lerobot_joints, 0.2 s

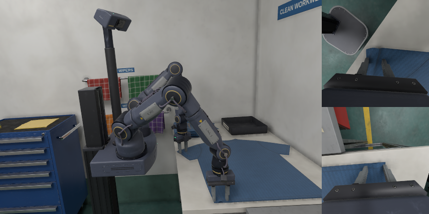R joints 23 49 3 97 -41 33 -77, 462 -333 814, 0 0 -100, -100 -1 0, 45. L joints -16 52 -19 126 -49 7 -5, 340 169 814, 0 -1 -100, 84 54 0, 37. Torso joints 575. Base. Camera 263 -1156 1420, -4 97 -22, 100 2 -7
{"right_j1.pos": 23.0, "right_j2.pos": 49.1, "right_j3.pos": 3.0, "right_j4.pos": 97.1, "right_j5.pos": -41.3, "right_j6.pos": 33.0, "right_j7.pos": -76.8, "right_grip.pos": 41, "left_j1.pos": -16.2, "left_j2.pos": 52.0, "left_j3.pos": -18.5, "left_j4.pos": 126.4, "left_j5.pos": -48.6, "left_j6.pos": 6.9, "left_j7.pos": -4.6, "left_grip.pos": 34, "t1.pos": 575.4, "forward.pos": 0.0, "left.pos": 0.0, "turn_left.pos": 0.0}

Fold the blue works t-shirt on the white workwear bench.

{"right_j1.pos": 23.0, "right_j2.pos": 49.7, "right_j3.pos": 3.1, "right_j4.pos": 96.5, "right_j5.pos": -41.2, "right_j6.pos": 33.1, "right_j7.pos": -76.9, "right_grip.pos": 36, "left_j1.pos": -15.4, "left_j2.pos": 51.9, "left_j3.pos": -18.1, "left_j4.pos": 125.9, "left_j5.pos": -48.8, "left_j6.pos": 7.4, "left_j7.pos": -5.0, "left_grip.pos": 26, "t1.pos": 574.9, "forward.pos": 0.1, "left.pos": -0.1, "turn_left.pos": 0.0}
